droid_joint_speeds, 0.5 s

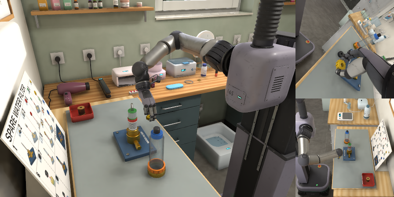R joints 138 83 28 121 -59 -55 -66, 362 -202 68, 0 0 -100, 7 100 0, 28, tips 13 18 104, 21 58 105, 6 59 105, -8 34 49. Torso joints 791. Base. Camera 652 501 533, -33 -83 -45, -93 37 -1

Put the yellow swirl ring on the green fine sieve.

[0.15, -0.49, 0.32, -0.26, 0.52, -0.16, 0.15, 0.84, 0.000, 0.000, 0.000, 0.000, 0.000, 0.000, 0.000, 0.000, 0.000, 0.000, 0.003, -0.005, 0.000, 0.000, 0.000, 0.000]
